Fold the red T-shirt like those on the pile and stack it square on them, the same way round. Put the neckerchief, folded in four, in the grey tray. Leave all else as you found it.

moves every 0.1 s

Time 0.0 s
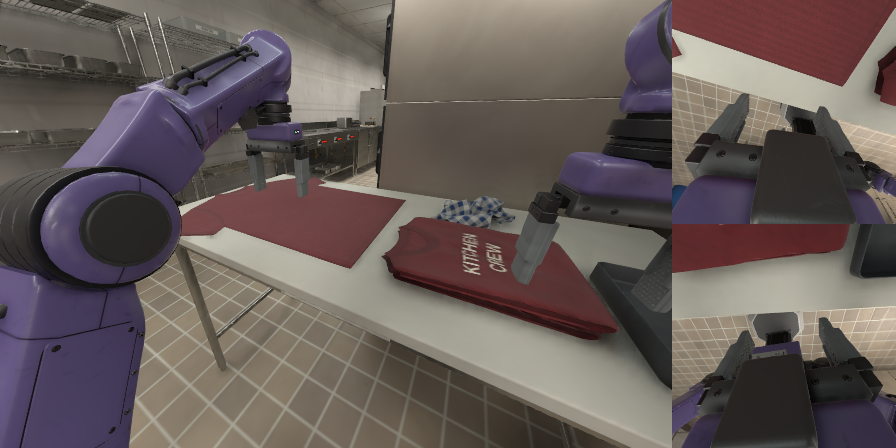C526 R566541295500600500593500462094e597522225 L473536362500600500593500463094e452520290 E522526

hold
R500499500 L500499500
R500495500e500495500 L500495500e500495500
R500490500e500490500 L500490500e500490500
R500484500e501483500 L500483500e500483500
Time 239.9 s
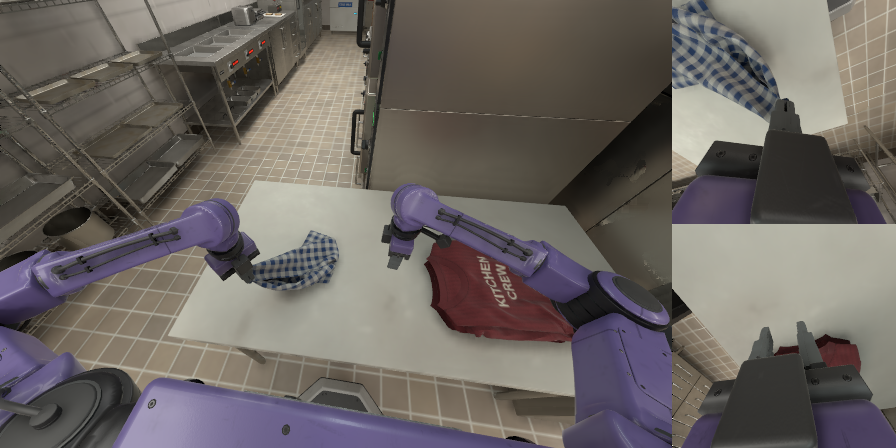C550 R539636331501600500524500597037e607589282 L445631315500600500433500426002e374577270 E508550

R440512512500493501500e453509527
R440512511500495500500e449509525
R440512511501496500500e448508521
R440511511501497500500e447508517
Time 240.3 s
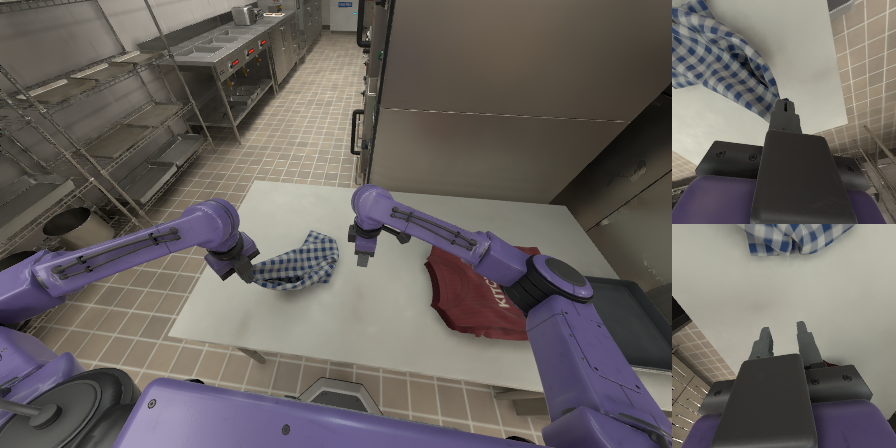C550 R519640335501600499517501598037e590591291 L445632315500600500433500426002e374577270 E508550

R444510510501497501500
R449509509501497501500
R459507507501497501500
R469505506e469501504
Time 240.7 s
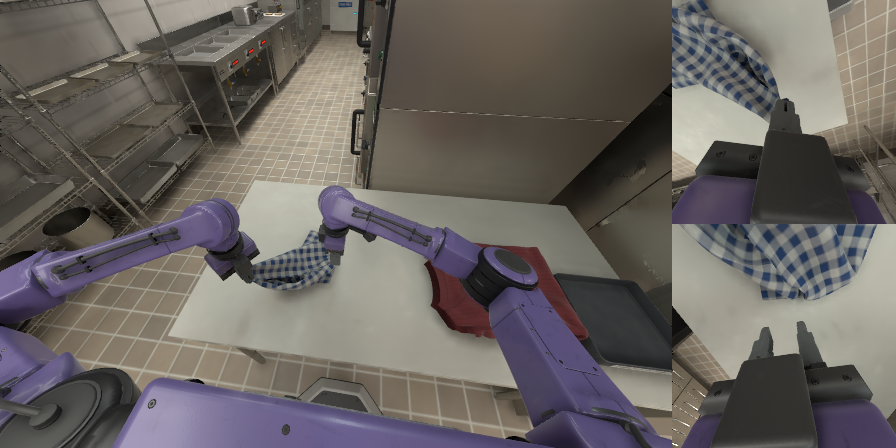C550 R501643338501600500514500599037e573592295 L445631315500600500433500426002e374577270 E508550

R482503503e482503501
hold
hold
hold
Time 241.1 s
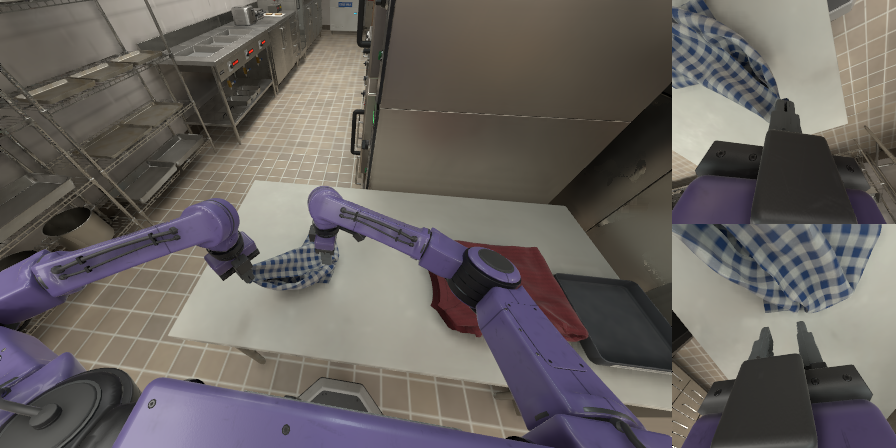C550 R496644339500600500513500599037e568593296 L445631315500600500433500426002e374577270 E508550

R500502501500504500494
R500505502500509500500
R500509503500516500500
R501513503500520500500e498505499
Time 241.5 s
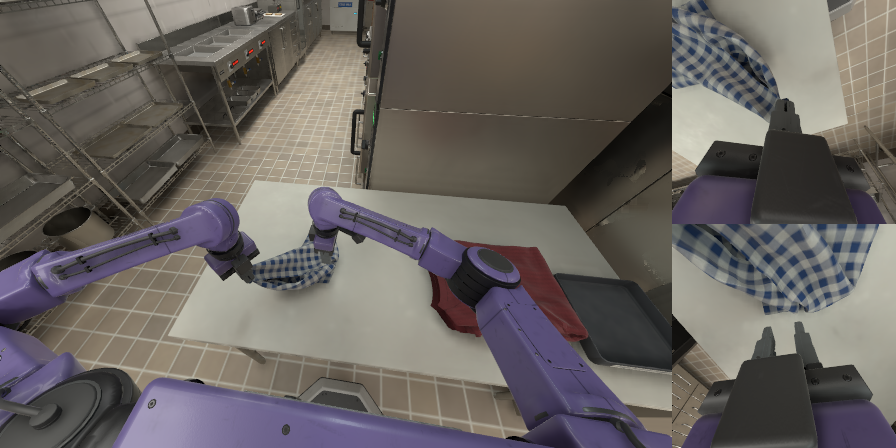C550 R496645339500600500519500598031e568593296 L445631315500600500433500426002e374577270 E508550

R501518503500523500500e497507498
R500521503500524500500e497509497
R500523503500524501500e497508498
R500524502500524501500e497509498
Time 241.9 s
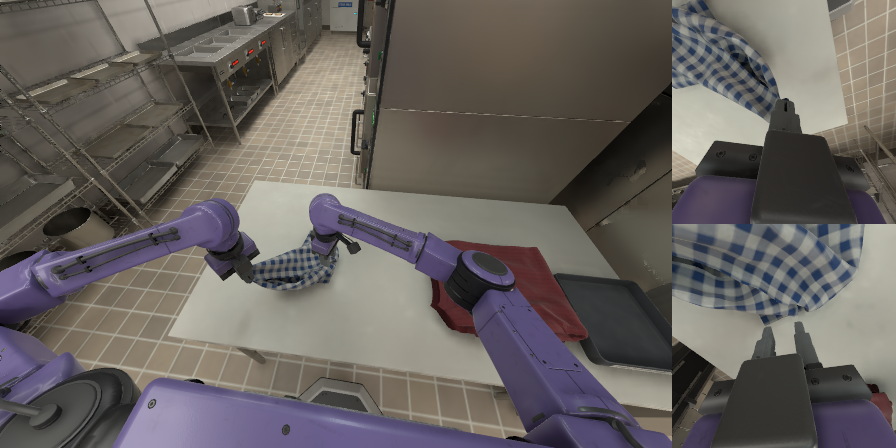C550 R496652341500600500548500588031e566595295 L445631315500600500433500426002e374577270 E508550

R500526501500522501500e497510497
R501527501500519500500e497510496
R501528501500515500500e495511496
R500527500500511500500e495511496
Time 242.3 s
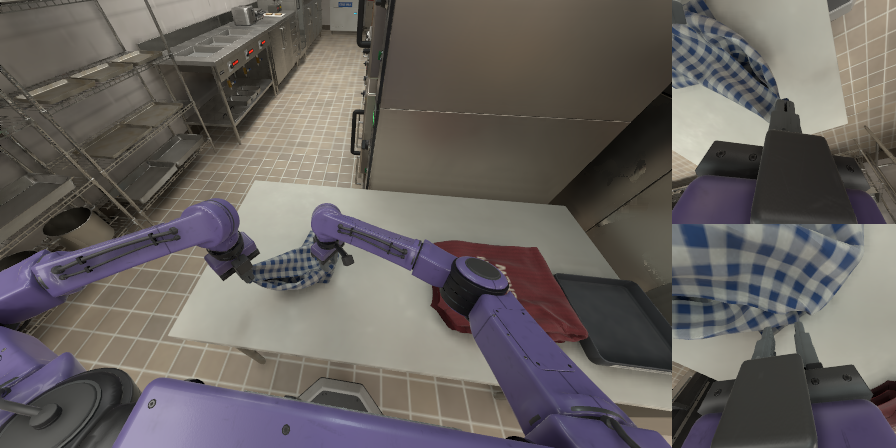C550 R496662341500600500568500574031e565599294 L445632315500600500433500426002e374577270 E508550

R499524500500508500500e495510496
R500519500500505500500e496508497
R500511500
hold
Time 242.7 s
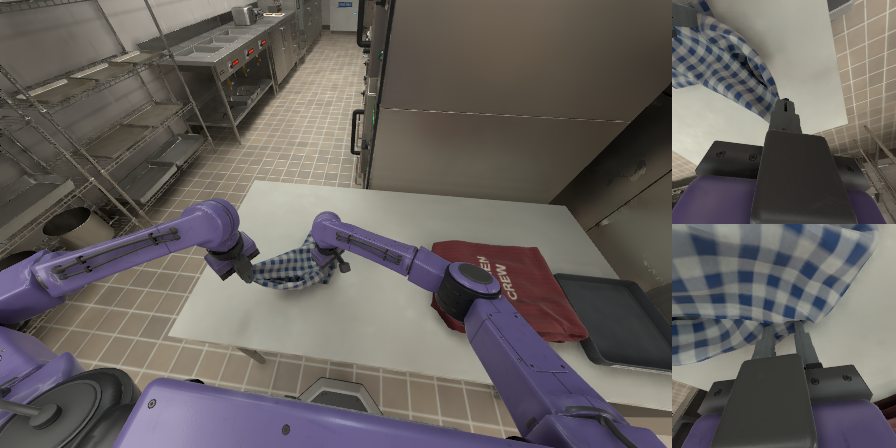C550 R496669341500600500573500568031e564602293 L445631315500600500433500426002e374577270 E508550

hold
hold
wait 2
R501501500
hold
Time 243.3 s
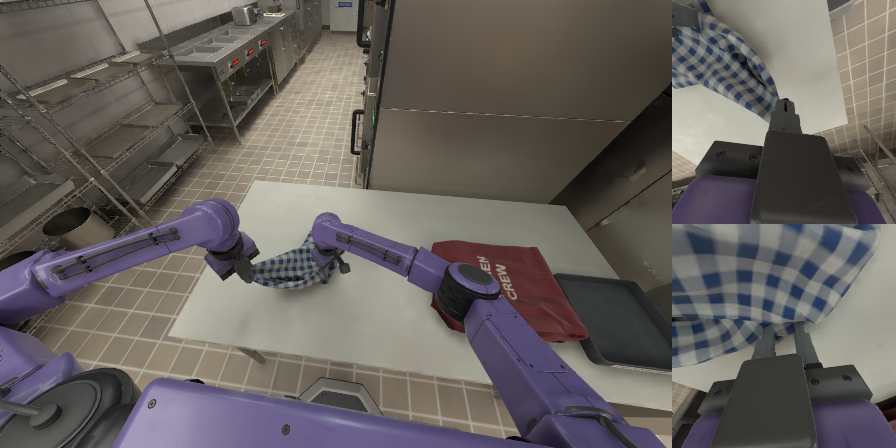C550 R496669341500600500573500568031e564602293 L445631315500600500433500426002e374577270 E508550

hold
R500501500
hold
R500502500
hold
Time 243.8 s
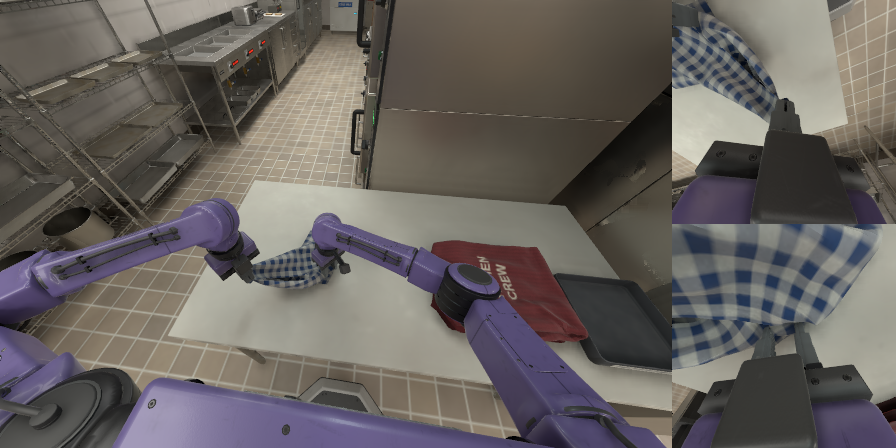C550 R496670341500600500573500568031e564602293 L445631315500600500433500426002e374577270 E508550

hold
R500501500
hold
R500502500
hold
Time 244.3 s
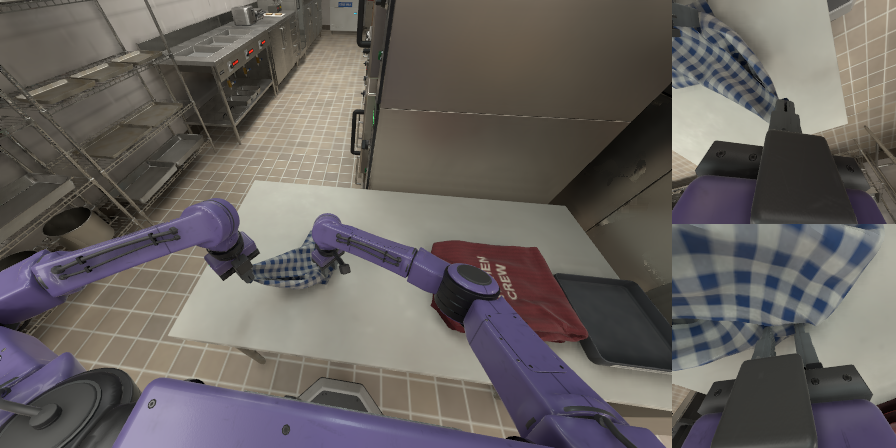C550 R496670341500600500573500568031e563602293 L445631315500600500433500426002e374577270 E508550

R500502500
hold
R500501499
hold
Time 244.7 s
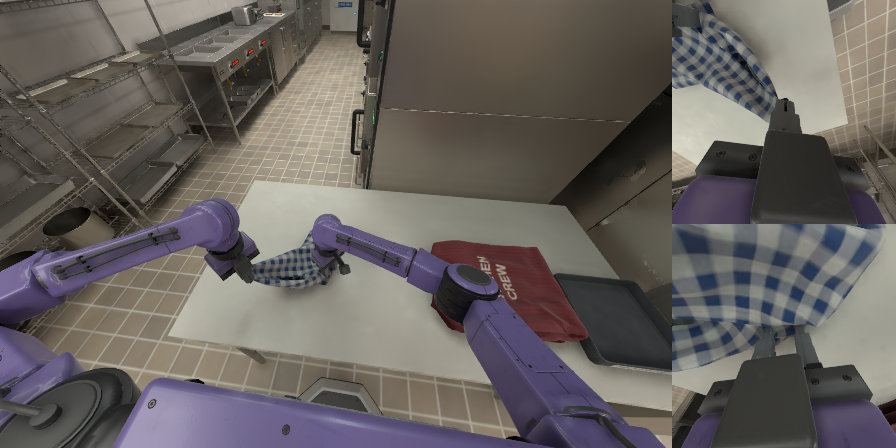C550 R496671341500600500573500568031e563602293 L445631315500600500433500426002e374577270 E508550

hold
hold
hold
hold
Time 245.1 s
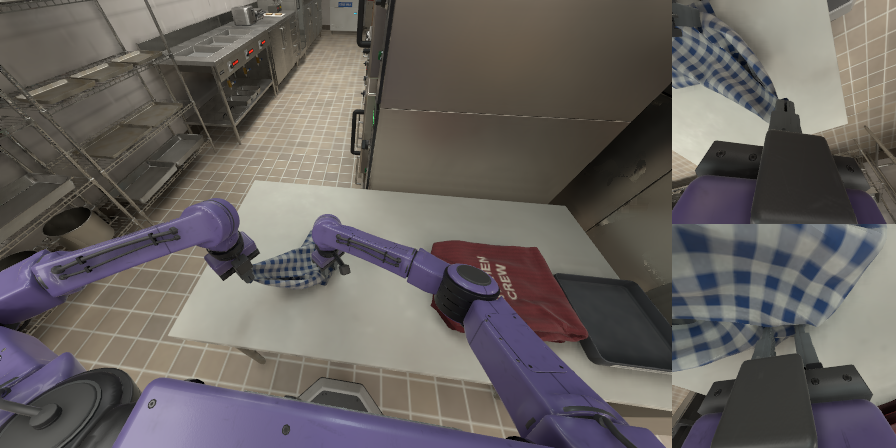C550 R496671341500600500573500568031e563602293 L445631315500600500433500426002e374577270 E508550

R500501500500501500497
hold
R499502500500500500497
hold
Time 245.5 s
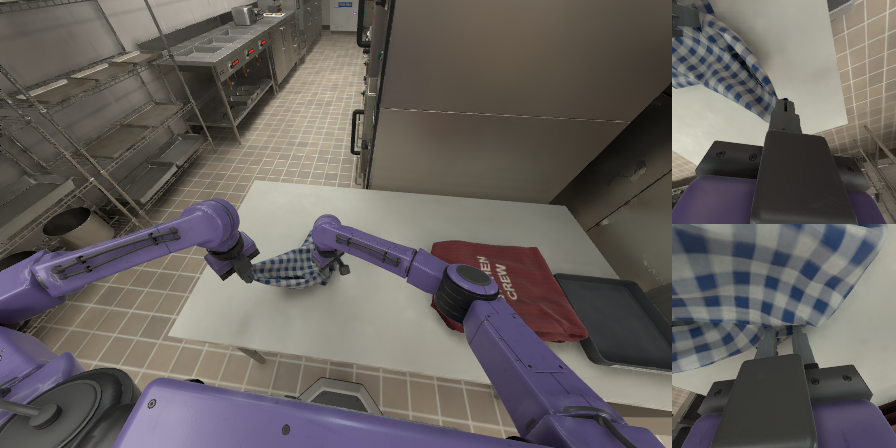C550 R496671341500600500573500568025e563602293 L445631315500600500433500426002e374577270 E508550

R500501500500500500497
hold
R501502500500500500497
hold
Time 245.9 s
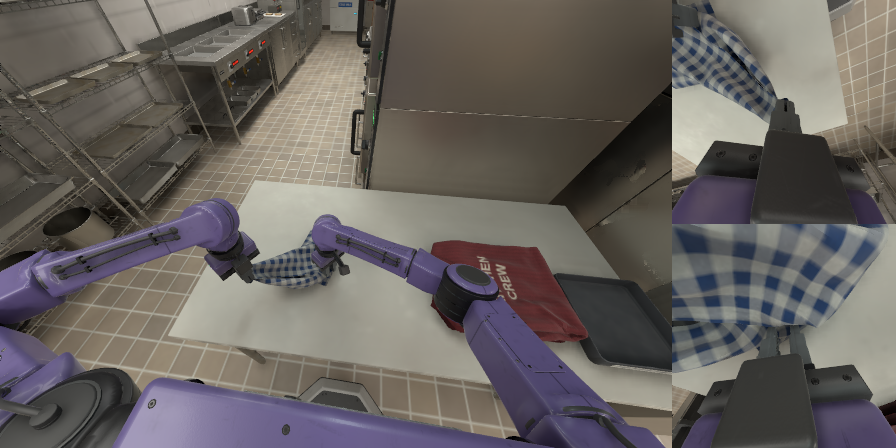C550 R496671341500600500573500568019e563602293 L445631315500600500433500426002e374577270 E508550

R500502500500500500497
hold
R500502500500500500497
hold
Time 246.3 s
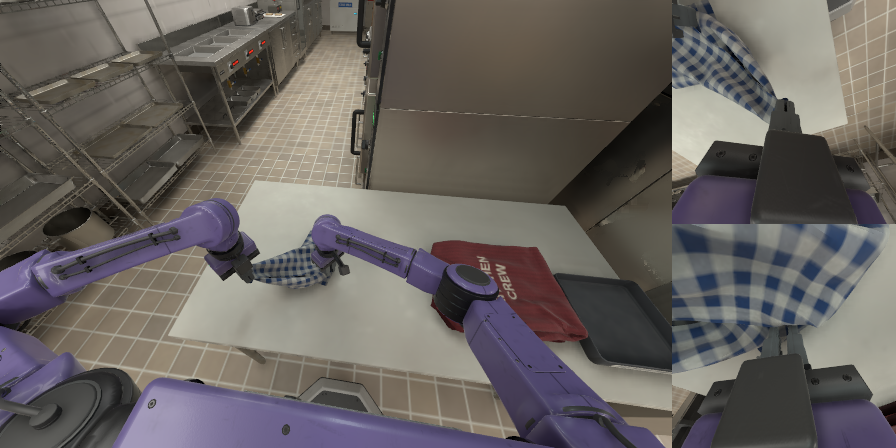C550 R496671341500600500573500568014e563602293 L445631316500600500433500426002e374577271 E508550

R501502500500500500497
hold
R501503500500500500497
R500502500
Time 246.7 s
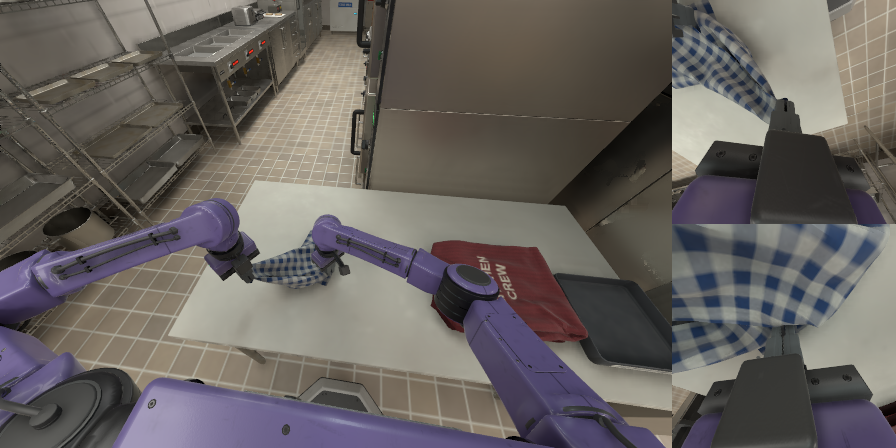C550 R496671341499600500573500568007e563602293 L445631316500600500433500426002e374577271 E508550

R500502500500500500497
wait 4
R500502499
hold
R499502499
hold
R499502499
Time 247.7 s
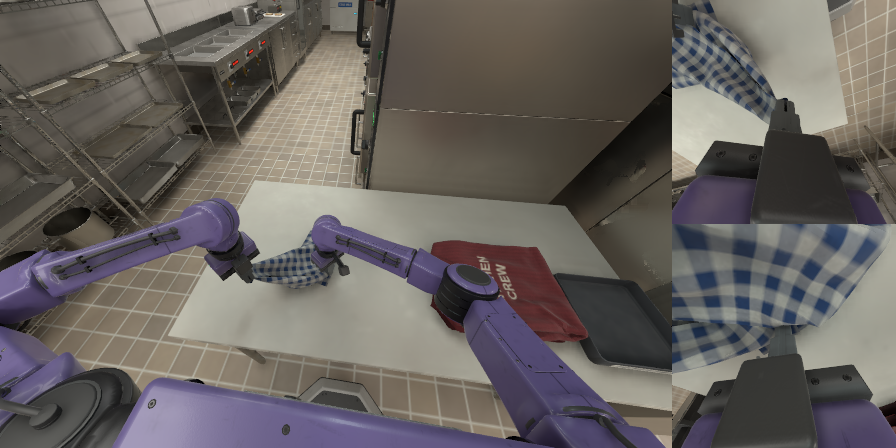C550 R495671341499600500573500568000e563602293 L445631315500600500433500426002e374577271 E508550

R499502499
R499502498
hold
R499502498
hold
R499502499
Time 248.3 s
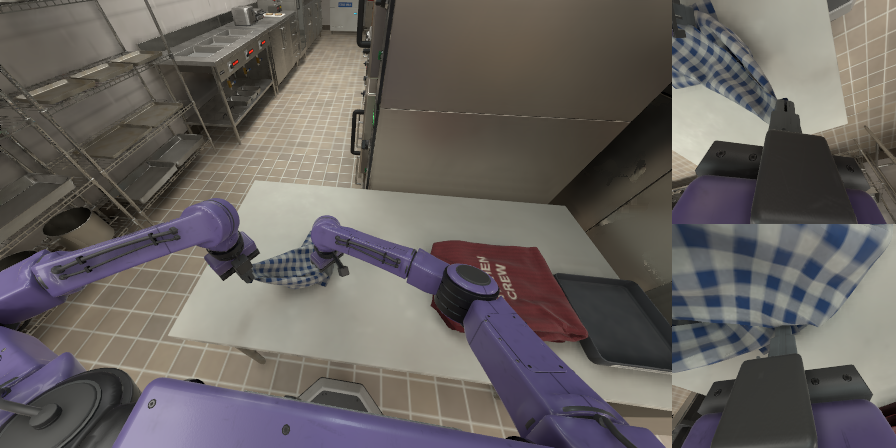C550 R495671340499600500573500568000e563602293 L445631315500600500433500426002e374577271 E508550

R499502499
R499502499
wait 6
R500497500
R500494500500500499500
R500491500
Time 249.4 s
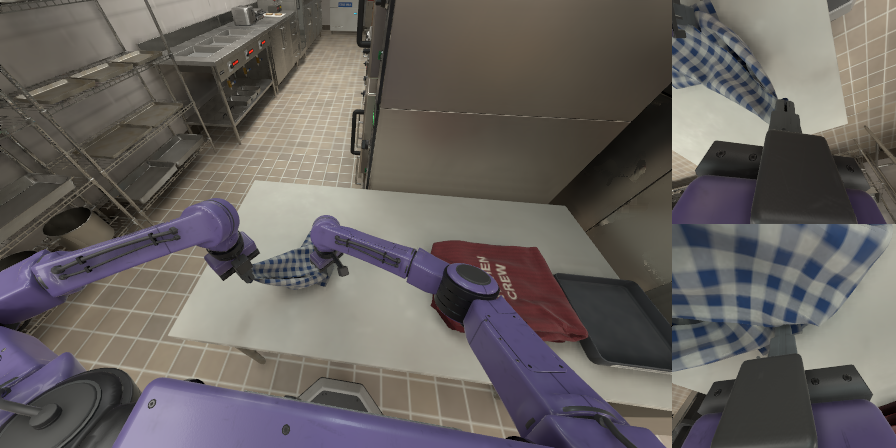C550 R495670340500600500573500568000e563602293 L445631315500600500433500426002e374577270 E508550

R500490500
R500492500
hold
hold
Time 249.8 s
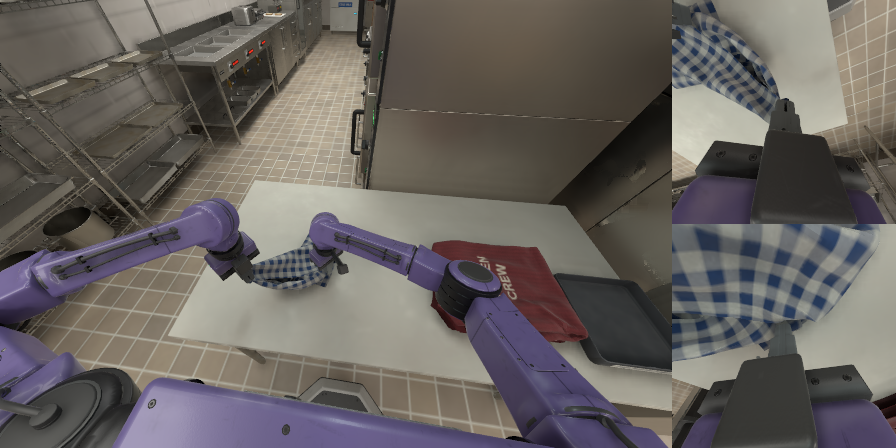C550 R495668340500600500573500568000e564600293 L445631315500600500433500426002e374577270 E508550

hold
R500500500500500500536
hold
hold
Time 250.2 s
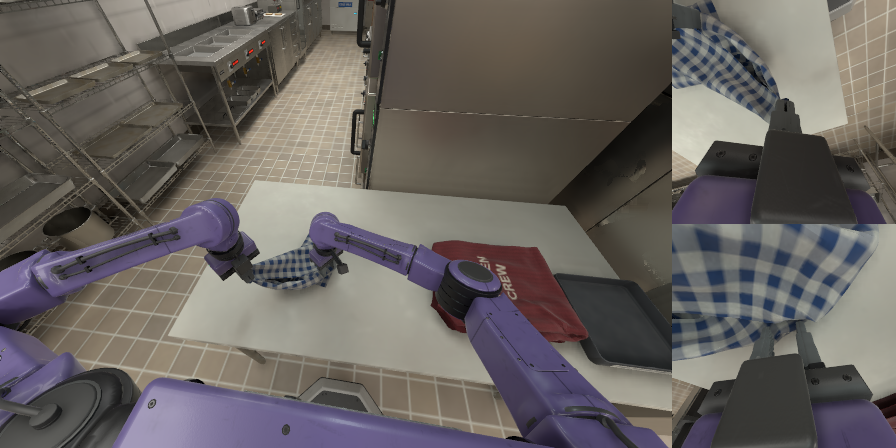C550 R495668340500600500573500568036e564600293 L445631315500600500433500426002e374577270 E508550

hold
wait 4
R500503499499500501500
R500506499498500502500
R500509498498500502500
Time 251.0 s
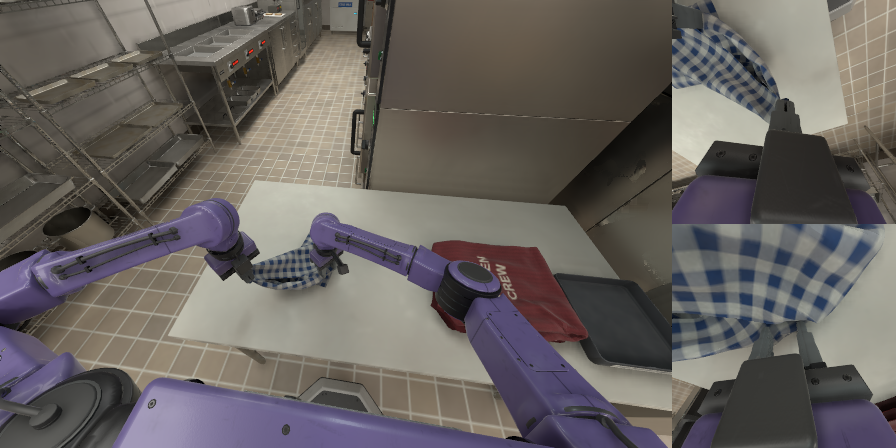C550 R495669340499600499573502568036e564601293 L445631315500600500433500426002e374577270 E508550

R499509498498500502500
hold
R499503499
hold
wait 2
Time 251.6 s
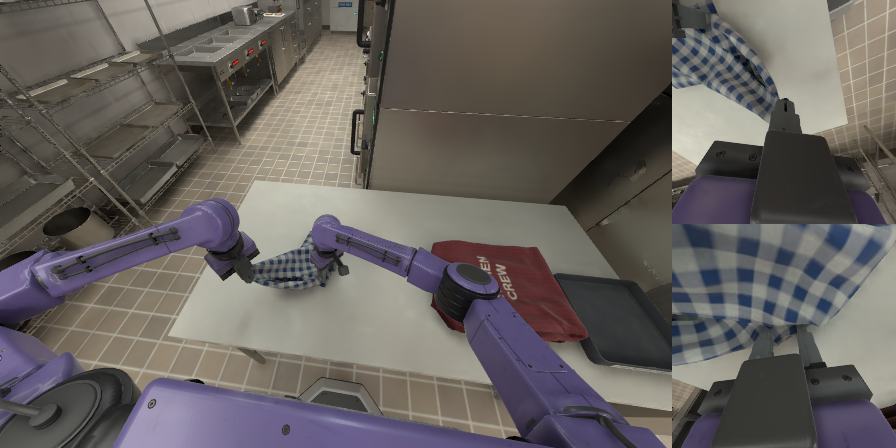C550 R495671340498600497573504568036e563602293 L445631315500600500433500426002e374577270 E508550

hold
R500502500
hold
hold
R500502500
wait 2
R500503500
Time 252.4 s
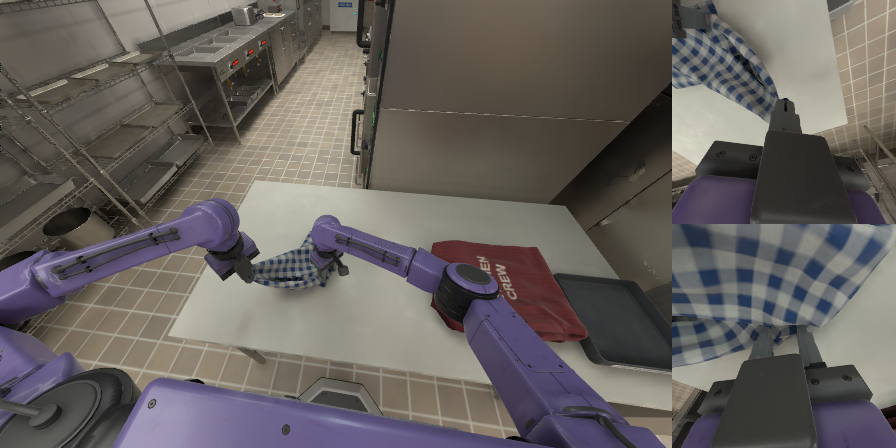C550 R495671340498600498573503568036e563602293 L445631316500600500433500426002e374577271 E508550

hold
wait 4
R500502500499500500497
hold
R500503500500500500497
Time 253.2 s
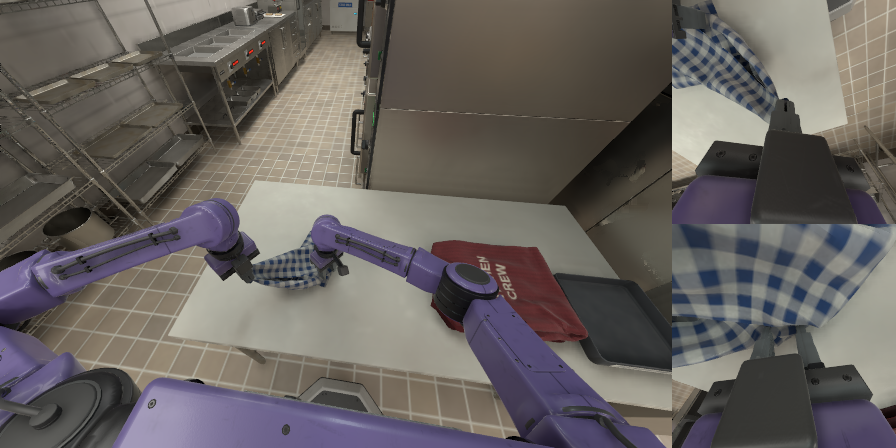C550 R495671340498600497573503568033e563602293 L445631315500600500433500426002e374577271 E508550

hold
R500503499500500500497
hold
R500503499499500501497
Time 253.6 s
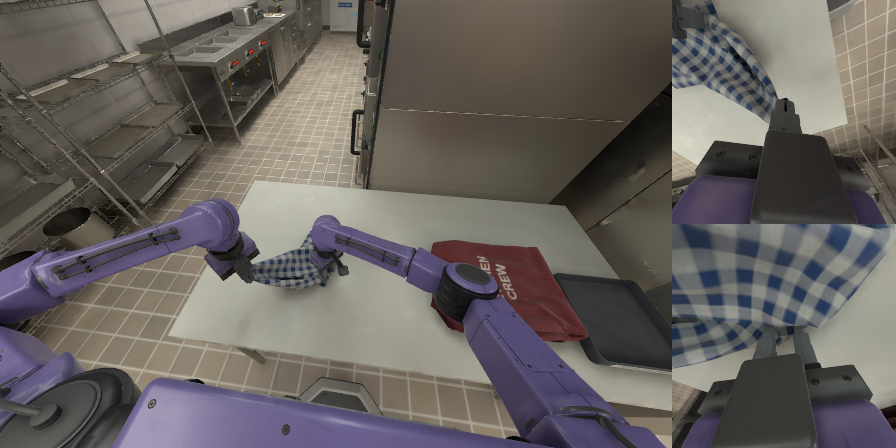C550 R494671340498600498573503568028e563602293 L445631316500600500433500426002e374577271 E508550

hold
R500503499499500500497
hold
R500503500500500500497
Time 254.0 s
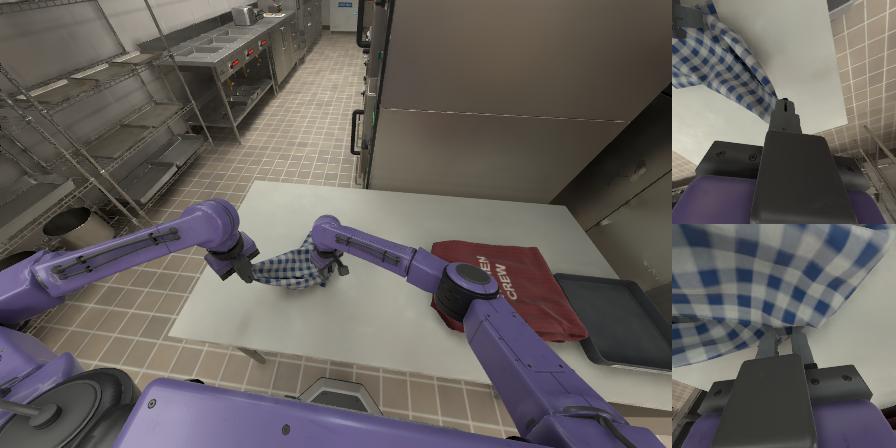C550 R494671340498600497573503568023e563602293 L445631316500600500433500426002e374577271 E508550

hold
R501504500500500500497
R500503499
R500503499499500500497
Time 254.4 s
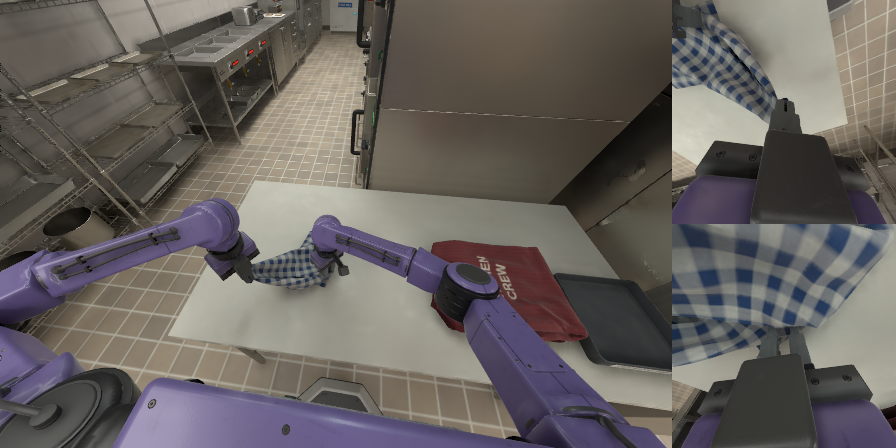C550 R495671340497600498573503568019e563602293 L445631316500600500433500426002e374577271 E508550

hold
R500503500500500500497
hold
R501503500500500500497
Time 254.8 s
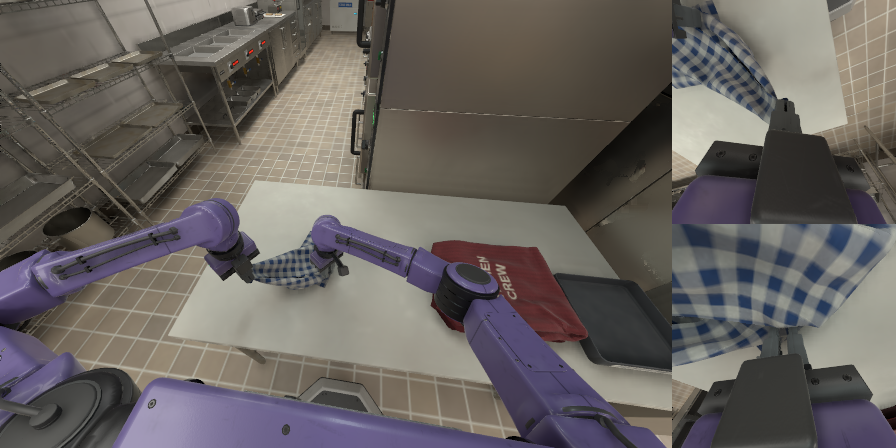C550 R494671340497600498573503568014e563602293 L445631316500600500433500426002e374577271 E508550

hold
hold
hold
R501504500
hold
R501503500
hold
hold
R501504500
hold
R501503500
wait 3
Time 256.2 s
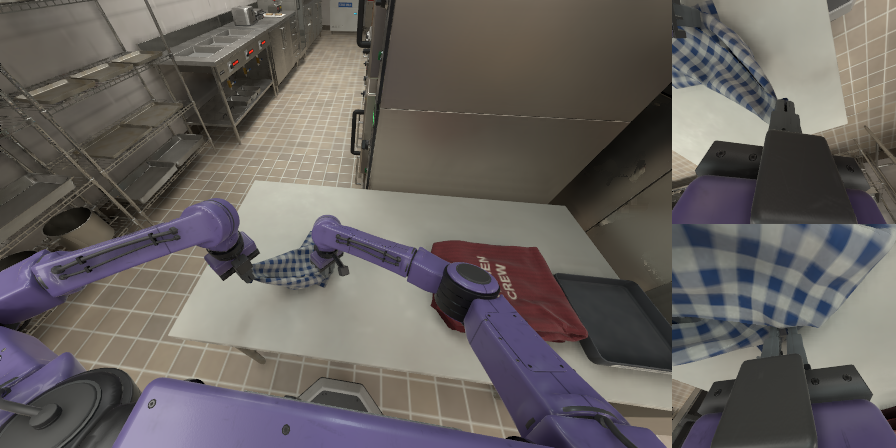C550 R494671340497600498573504568013e563602293 L445631316500600500433500426002e374577271 E508550

R501504500
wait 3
R501493500500497499529
R501485500501493499500
R501475500502489498500
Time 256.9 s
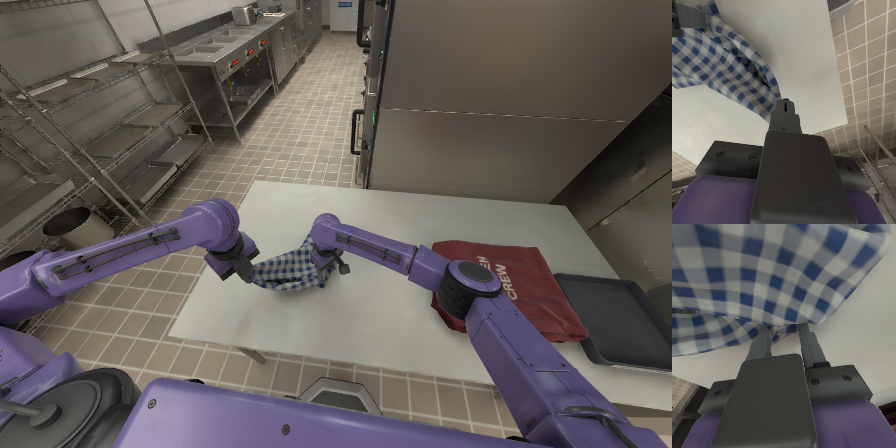C550 R495668339498600498570503571042e564600293 L445631315500600500433500426002e374577270 E508550

R501471499502485498500e504488505
R500476499502482498500e502492503
R500486499501480499500e501497501
R499495499500479499500e498500500
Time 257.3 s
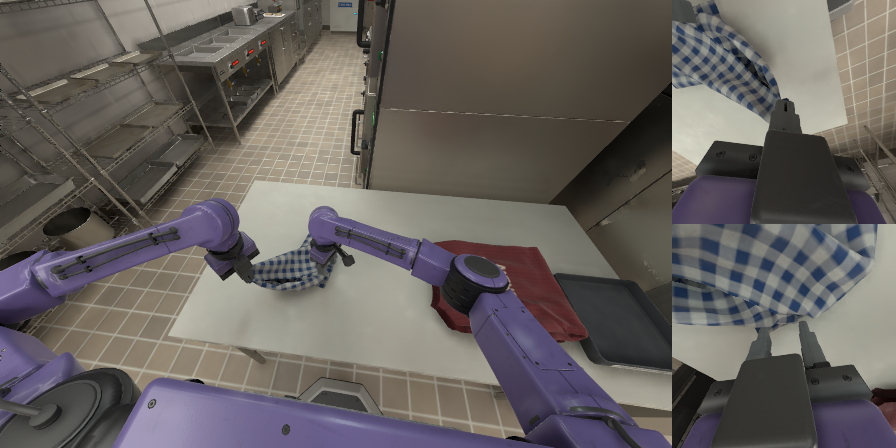C550 R495661339500600500553500585042e565597295 L445631316500600500433500426002e374577271 E508550

R499498500500478500500e499501500
R499499499500478500500
R500499499500478500500
R500499499500478500500
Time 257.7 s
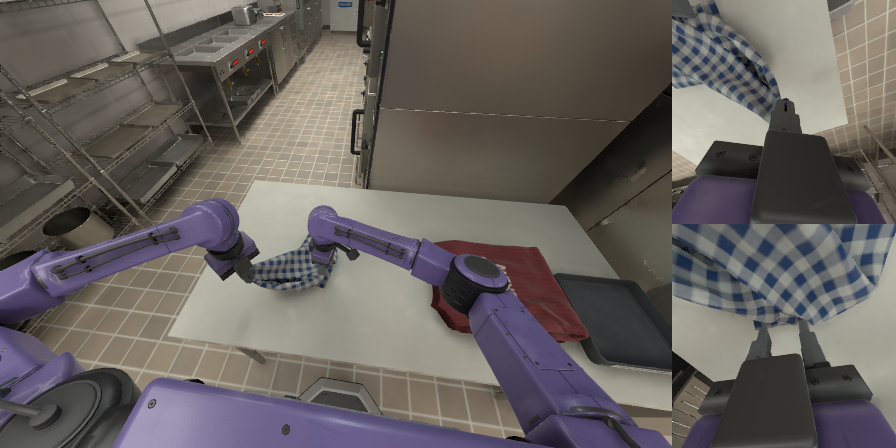C550 R494660339500600500529500596042e565597295 L445631315500600500433500426002e374577270 E508550

R500499499500477500500e499503499
R499499499500477500500
R499499499500478500500
R499499499500478500500
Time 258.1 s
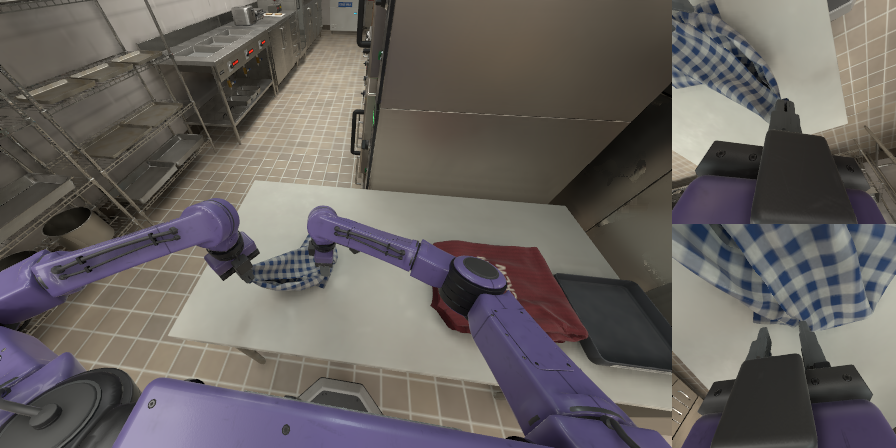C550 R494660339500600500506500600042e565598294 L445631315500600500433500426002e374577270 E508550

R499499500500478500500e499503499
R499500499500478500500
R499500499500478500500
R499500499501478500500
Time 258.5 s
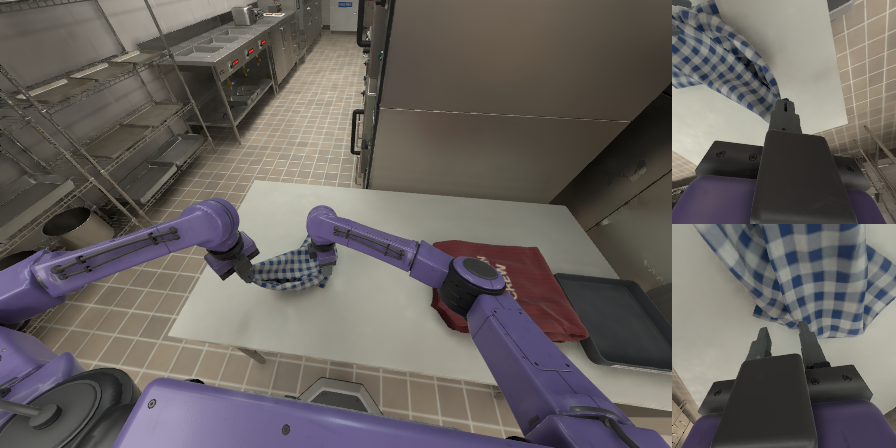C550 R494660338501600500476500597042e564598294 L445631315500600500433500426002e374577270 E508550

R499500499501477500500e501503498
R499499500500477500500
R499500500500478500500
R499500500500480500500e499503499
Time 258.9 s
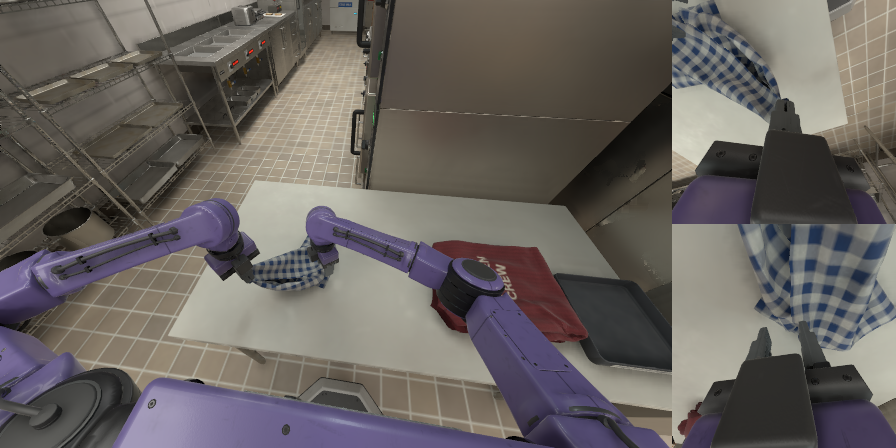C550 R493660338500600500451500587042e564599294 L445632315500600500433500426002e374577270 E508550

R499500499500482500500
R500500499500485500500
R500499499500488500500
hold
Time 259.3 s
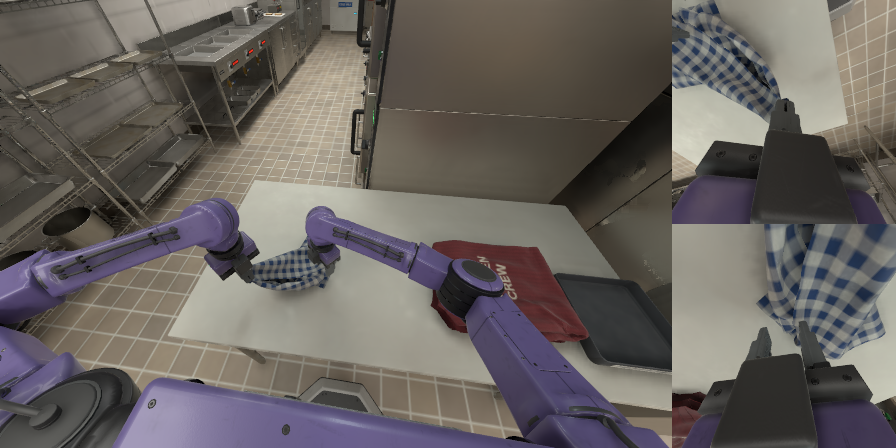C550 R493660338500600500436500577042e564600294 L445631315500600500433500426002e374577270 E508550

R500500500500497500500
hold
hold
hold
R498501497500500500491
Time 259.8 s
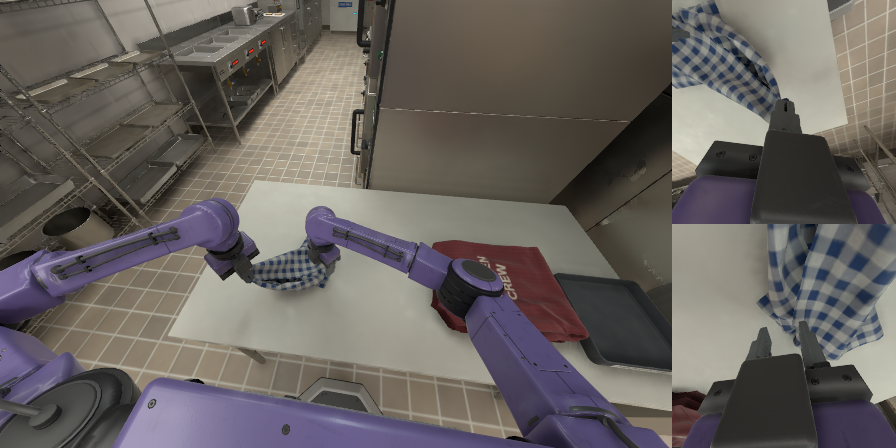C550 R493660338500600500435500576042e564600294 L445631315500600500433500426002e374577270 E508550

R496502494500501500500
R493505490
R492507488500502500500e497507497
R492510489500502500500
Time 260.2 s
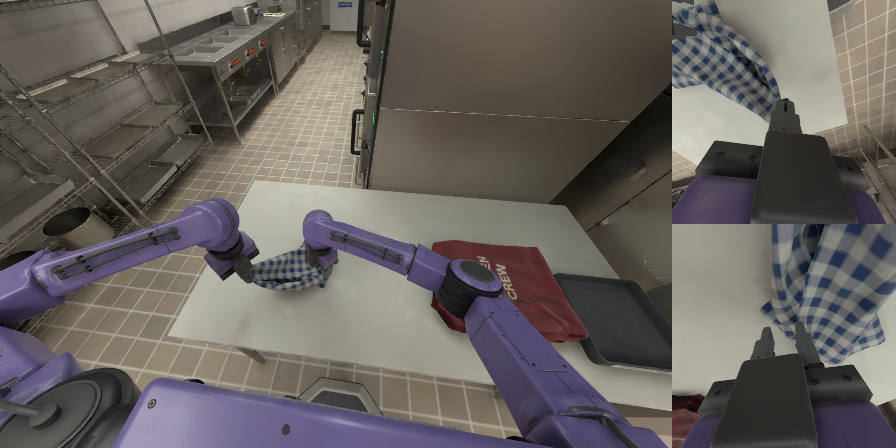C550 R491661336500600500436500577033e564600293 L445631315500600500433500426002e374577270 E508550

R493511491500502501500
R495512494
R496513496500501500500
R497513498
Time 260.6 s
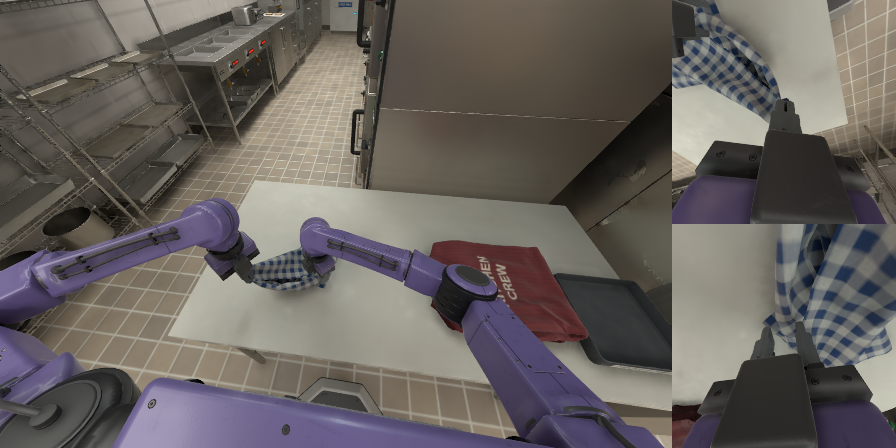C550 R489665333500600500437500578033e562603292 L445631315500600500433500426002e374577270 E508550

R498513499
R499511500
R500509500
hold
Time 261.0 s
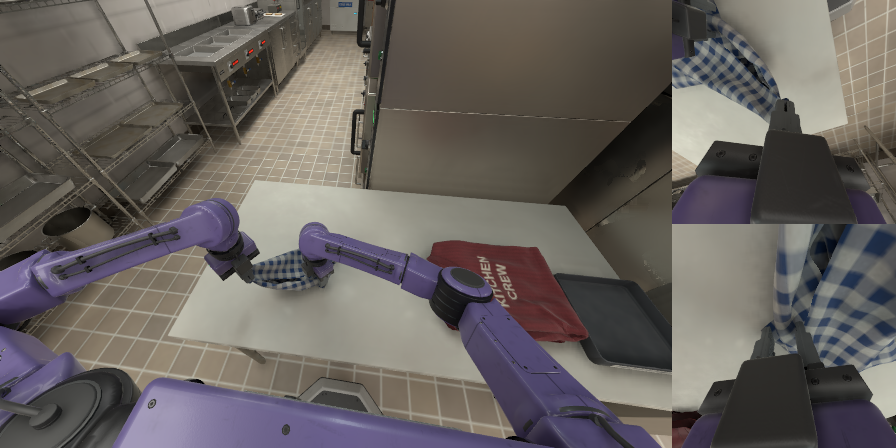C550 R489670333500600500437500578033e561604292 L445631315500600500433500426002e374577270 E508550

hold
hold
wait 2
R500500500500500500497
hold
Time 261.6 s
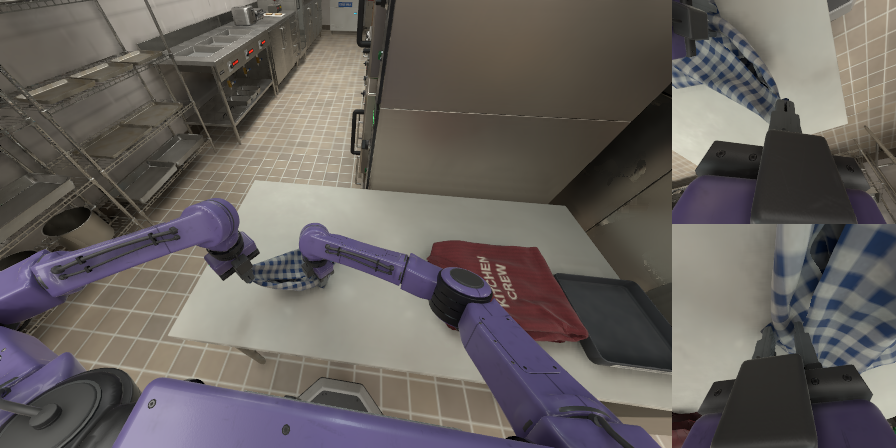C550 R489670333500600500437500578030e561604292 L445631315500600500433500426002e374577270 E508550

R499500501500500500497
hold
R499500502500500501497
R499500501
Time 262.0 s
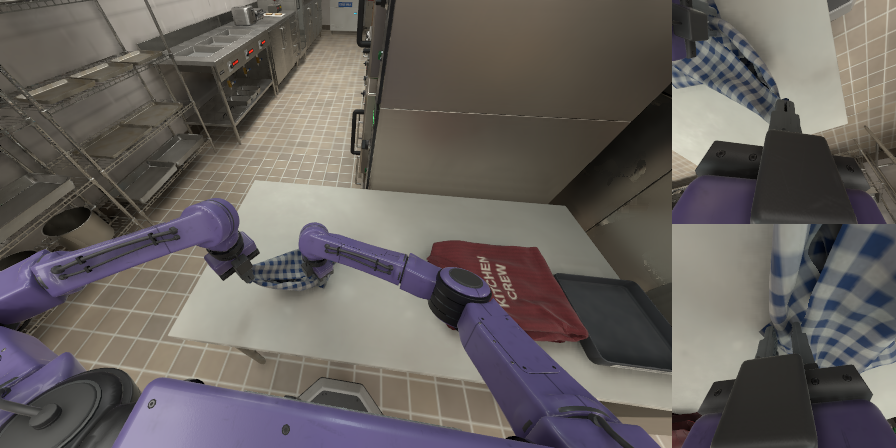C550 R488670333500600500437500578024e560604292 L445631315500600500433500426002e374577270 E508550

R499500502500500500497
R499500501
R499500501500500500497
R499500501
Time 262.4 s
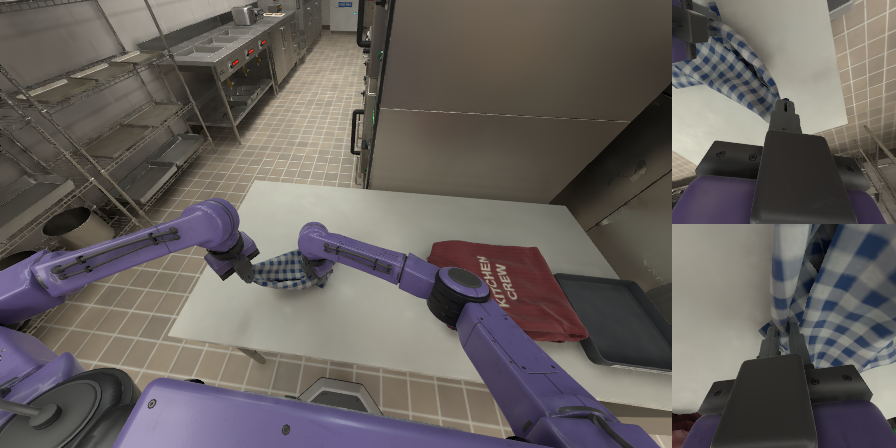C550 R488670334500600500437500578018e560604292 L445631315500600500433500426002e374577270 E508550

R499500502500500500497e497503498
hold
R499500501500500500497
R499500501
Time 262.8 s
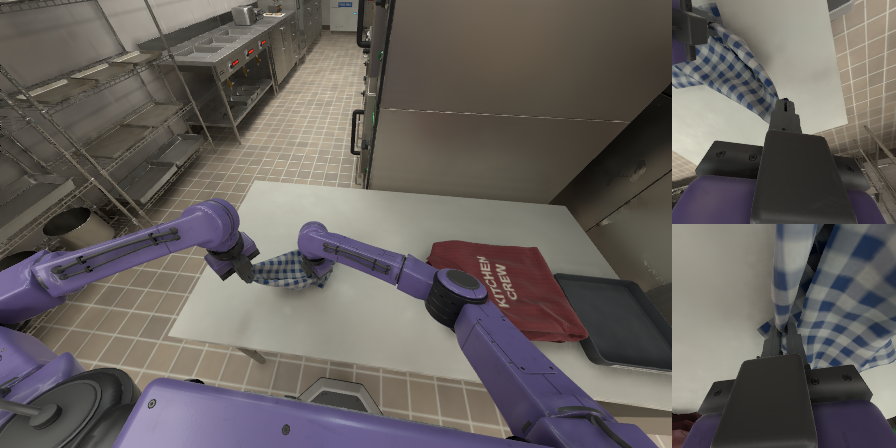C550 R487670334500600500437500578012e559605291 L445632315500600500433500426002e374577270 E508550

R498500501500500500497
R499500502
R499500501500500500497
hold
